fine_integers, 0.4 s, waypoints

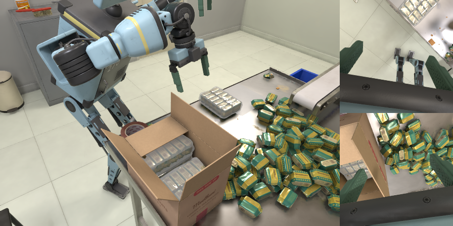R 566 -215 355, 27 3 -96, 43 89 15, 110. L 443 267 445, 15 0 -99, 0 -100 0, 110. Camera 776 -861 751, -33 71 -62, 91 42 0
56595,-21472,35492,6615,28029,1331,11000,44287,26724,44452,31299,-38,2310,11000

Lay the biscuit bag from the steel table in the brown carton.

56774,-7833,32202,6329,28398,2418,11000,44261,26760,44477,31292,-41,2310,11000
